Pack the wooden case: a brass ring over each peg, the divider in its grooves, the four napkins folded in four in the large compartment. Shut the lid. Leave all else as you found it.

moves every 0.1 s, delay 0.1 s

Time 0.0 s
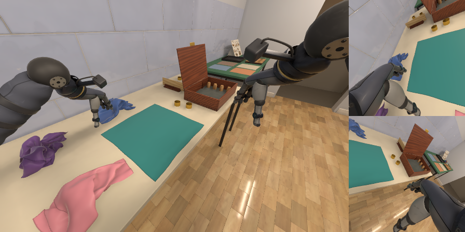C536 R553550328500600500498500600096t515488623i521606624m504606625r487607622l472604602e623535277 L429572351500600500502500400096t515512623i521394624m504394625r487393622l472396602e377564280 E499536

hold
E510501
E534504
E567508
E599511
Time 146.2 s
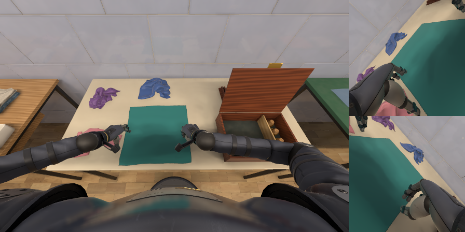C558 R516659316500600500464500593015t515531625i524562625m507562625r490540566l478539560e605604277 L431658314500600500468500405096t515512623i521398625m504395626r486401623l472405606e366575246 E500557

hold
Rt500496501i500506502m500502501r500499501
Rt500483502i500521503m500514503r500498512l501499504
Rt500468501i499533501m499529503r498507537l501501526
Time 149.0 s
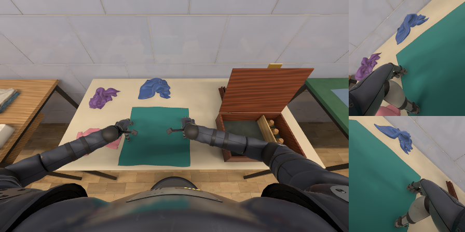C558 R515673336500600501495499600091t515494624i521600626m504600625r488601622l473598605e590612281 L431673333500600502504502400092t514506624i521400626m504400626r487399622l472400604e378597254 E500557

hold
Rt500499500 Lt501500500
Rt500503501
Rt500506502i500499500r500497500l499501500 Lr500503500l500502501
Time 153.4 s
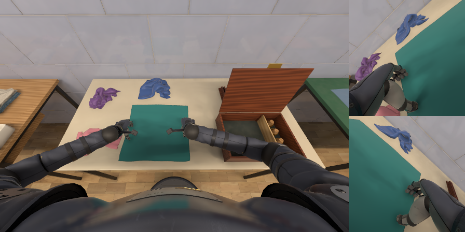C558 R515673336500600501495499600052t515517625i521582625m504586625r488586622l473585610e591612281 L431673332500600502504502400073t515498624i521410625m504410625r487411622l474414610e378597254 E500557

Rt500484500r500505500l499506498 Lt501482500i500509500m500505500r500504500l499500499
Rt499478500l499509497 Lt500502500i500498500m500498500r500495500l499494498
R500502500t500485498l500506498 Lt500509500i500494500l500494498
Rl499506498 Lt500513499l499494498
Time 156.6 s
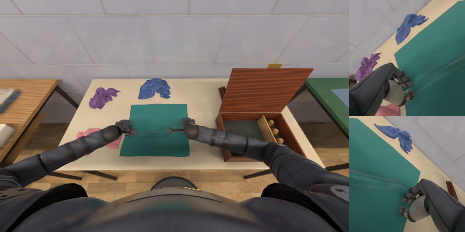C558 R515673336500600501495499600009t515528625i521552626m504553626r488551621l472590609e591612281 L431673333500600502504502400010t515472624i521447626m504447625r488449622l472410609e378597254 E500557

Rt500505500m500495500r500496500 Lt500496500i500506499m500505500
Rt500505500m500494500 Lt500496500m500505500r500502500
Rt500506500 Lt500495500
Rt500507499m500497499 Lt500494500
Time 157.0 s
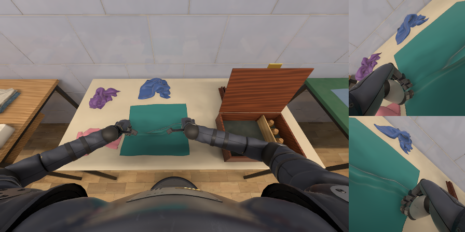C558 R515673336500600502495498600000t515532625i521545624m504548626r488548621l472590609e591612281 L431673333500600502504502400004t515470625i521452625m504451626r488453621l472410609e378597254 E500557

Rt500507499 Lt500493499
Rt500507499 Lt501491497i500504498m500503498
Lt502481494i499511496m500506497
Rt500506500 Lt503472489i498515493m501508496l501501500
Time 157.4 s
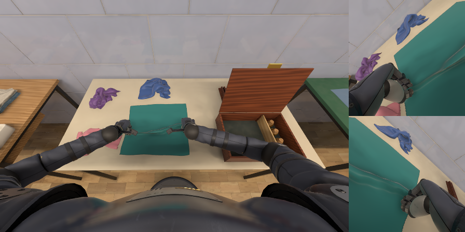C558 R515673336500600502495498600000t514537625i521547625m504547625r488547621l472590609e591612281 L431673333500600502504502400000t515467624i521452625m504453625r488453621l472410609e378597254 E500557

Rt501506500 Lt503471488i498515493m501508496
Rt501508499
Rt501509499 Ll500502500
Li499516493
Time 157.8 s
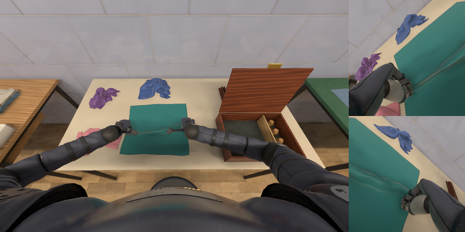C558 R515673336500600502495498600000t514539626i521548625m504547626r488547621l472590609e591612281 L431673333500600502504502400000t515466624i520452625m506453625r488453621l473412609e378597254 E500557

Rt502515494i499493497m500496498
Rt503526489i498487494m501493496 Ll500502500
Rt504534484i497483492m501491495l500499500
Rt505533486
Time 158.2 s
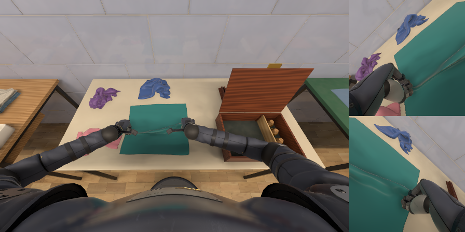C558 R515673336500600502495498600000t513541625i521547624m504547625r488547621l472590609e591612281 L431673333500600502504502400000t515466625i520452625m506453625r488453621l473414609e378597254 E500557

Rt505532486l500499500 Ll500502500
Rl500498501
hold
Ll500501500
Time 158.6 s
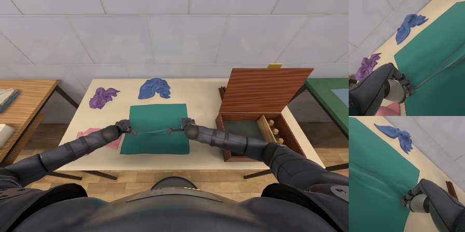C558 R515673336500600502495498600000t513545625i522547625m502547625r488547621l472588610e591612281 L431673333500600502504502400000t515466625i520452625m506453625r488453621l473417609e378597254 E500557

Rl501501500 Ll500501500
Ll500501500
Ll500501500
Ll500501500
Ll500501500
Li499516492l500501500
Ll500501500
Ll500501500
Ll500501500
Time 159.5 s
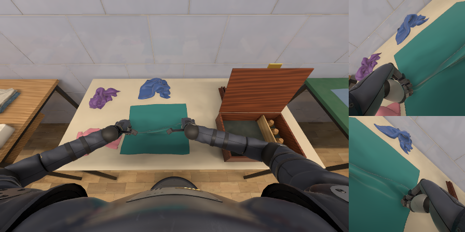C558 R515673336500600502495498600000t513545625i522547625m502547625r488547621l473588610e591612281 L431673333500600502504502400000t515466624i520452625m506453625r488453621l472420609e378597254 E500557

Ll500501500
R500499500 L500501500l500502500
R500495501 L500500500
R500491502 L500497500
R500487503 L500495500l500502500
R500488504499500500500t505523489i497488494m502495496r499501500l499497501 L500493500
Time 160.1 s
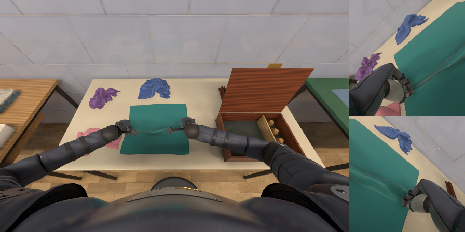C558 R515671337500600501495499600000t513545624i522547625m502547625r488547621l473588610e591611281 L431672332500600501504501400000t515466624i520452625m506453626r488453621l472422609e378596254 E500557

R500491506t504513495i498494497m502498498r500502500l498488502 L500493500
R499493507t502493500i498507501m501508500r500507500l500477500 L500493501l500502500
R499494508499500500500t501487502i498511502r500505501l501478499 L500493501
R500494508t502486502i500508501m500508501r500509500 L500493500
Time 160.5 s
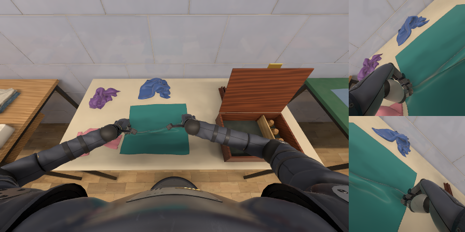C558 R515667339500600501495499600000t513549623i522549625m503550625r488550621l471574612e591610283 L431670332500600502504502400000t515466624i520452625m506453626r488453621l472424609e377595254 E500557

R500495508499500500500t502487502i500508501m500504501r500504500l500497499 L500493500l500502500
R500496508t501491500i499507500m501507500r500509500l501503499 L500493500
R500495508499500500500t500497500i499505500m501503500r500504500l500502499 L500493500
R500494508t500494500i499507500m501508500r500508500l500506500 L500493500l501502500
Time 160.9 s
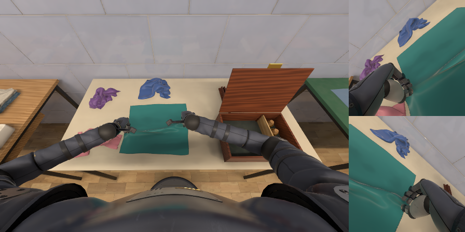C558 R515664343500600499495501600012t515533624i521560626m504560626r488560621l472564609e590608286 L431666333500600502504502400000t515466624i520452625m506453626r488453621l472426609e376593254 E500557

R500495508499500500500t500498500i500502500m500502500r500503500l500501500 L500494500
R500496506t500493500i500507500m500508500r500508500l500507500 L500495500
R500497504t500494500 L500496499l500501500
R500498503
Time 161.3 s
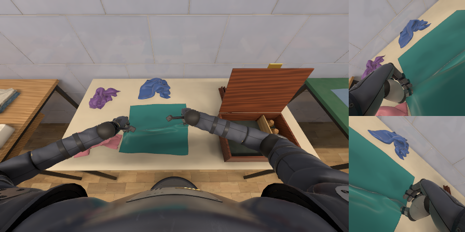C558 R515663346500600497495503600020t515529624i521565626m504565626r488565621l472567609e589608287 L431664333500600502504502400000t515465624i520452625m506453626r488453621l473428609e375593254 E500557

Ll500501500
Ll500501500
hold
Ll500501500
L500501500l500501500
L500503500499500500500
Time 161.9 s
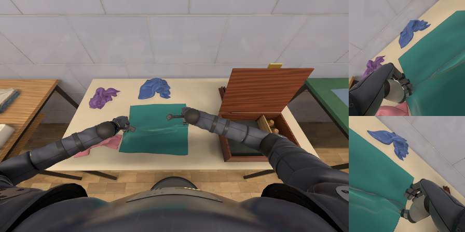C558 R515662346500600498495502600030t515524624i521569626m504569626r488570621l472572609e589607287 L431664332500600502504502400000t515465624i520452625m506453626r488453621l473429609e375592254 E500557

L500507500l500501500
L500510500499500500500l500501500
L500512500
L501512500499500500500l500502500
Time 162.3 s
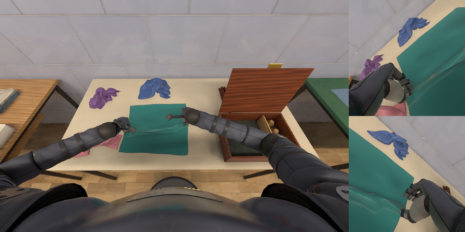C558 R515662346500600498495502600030t515524624i521569626m504569626r488570621l472572609e589607287 L431667332500600500504500400000t515465624i520452625m506453626r488453621l472430609e376594254 E500557

L500512500498500500500
L500511500
L500509501499500500500l500502500
L500507500
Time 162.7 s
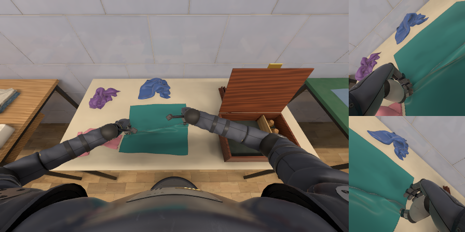C558 R515662346500600498495502600030t515524624i521569626m504569626r488570621l472572609e589607287 L431672332500600498504498400000t515465624i520452625m506453626r488453621l472432609e378596254 E500557

hold
L500501500l500502500
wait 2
Ll501502500
hold
Li499516492
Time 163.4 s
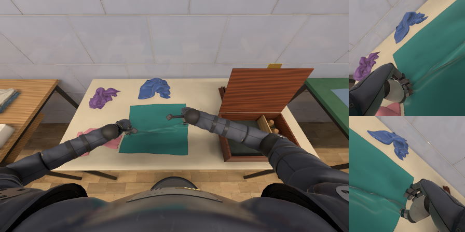C558 R515662346500600498495502600030t515524624i521569626m504569626r488570621l472572609e589607287 L431673333500600498504498400000t515465624i520452625m506453626r488453621l473436609e378597255 E500557

Lt502480493i500509496m499502497r500496500l500502500
Lt501491498i500498499m499494499r500497499l500503500
Lt500498500i500491501m499491500r500493500l501504500
Li499492500m499492500r500492501l500503500
Li500494500m499494500r500493501
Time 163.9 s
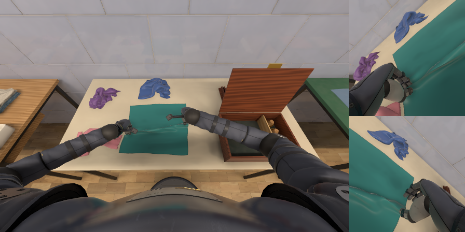C558 R515662346500600498495502600030t515524624i521569626m504569626r488570621l472572609e589607287 L431673333500600498504498400001t515462624i521446625m504446625r488448621l473440609e378597255 E500557

Lt500504500i500492500m499493500r500494500l500498500
Lt500503500i500493500r500496500l500497500
Lt500505500i500491500m500493500r500495500l500495500
hold
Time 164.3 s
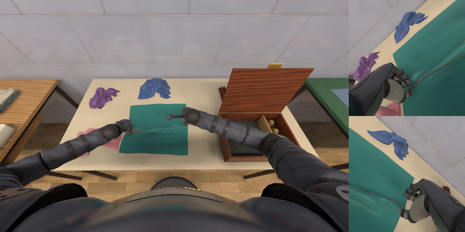C558 R515662346500600498495502600030t515524624i521569626m504569626r488570621l472572609e589607287 L431673333500600498504498400011t515465624i521439625m503439625r488441621l472439609e378597255 E500557

Lt500505500i500493500m501493500r500495500l500495500
Li500495501m501494501
Lt500505501i500493501m501493501r500495500l500495500
hold
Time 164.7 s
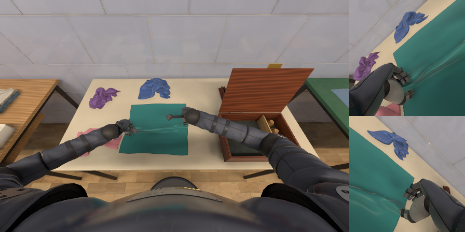C558 R515662346500600498495502600030t515524624i521569626m504569626r488570621l472572609e589607287 L431673333500600498504498400025t515471624i521431625m504431625r488435621l472433609e378597255 E500557

Lt500506500i501493500m500494500r500495500l500495500
Lr500496500
Li501497500
Lt500501500i500499500
